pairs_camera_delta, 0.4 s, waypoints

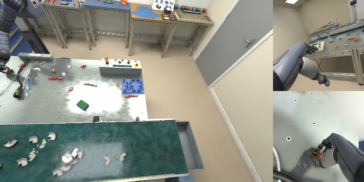R -1286 -188 1134, -12 54 83, -93 24 -29, 8, tips 15 31 124, 16 63 125, 6 44 71, -10 40 63, -21 39 57. L -698 -1047 1417, -13 93 35, -53 -36 77, 96, tips 15 12 123, 21 -106 124, 4 -106 125, -13 -107 122, -28 -104 102. Base. Camera 1011, 13 -55 -83

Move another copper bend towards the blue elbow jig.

R: position x=+31 y=-15 z=-46 rotation rx=+0.6 ry=-3.0 rz=-4.4 grip=-8 thumb thumb_x=+1 thumb_y=+7 thumb_z=-2 index index_x=+1 index_y=-6 index_z=-2 middle middle_x=+0 middle_y=+0 middle_z=-5 ring ring_x=+0 ring_y=+1 ring_z=-5 little little_x=+0 little_y=+1 little_z=-3 | L: position x=+0 y=+0 z=+0 index index_x=+0 index_y=+0 index_z=+0 middle middle_x=+0 middle_y=+0 middle_z=+0 | base forward=+0 left=+0 turn_left=+0.0
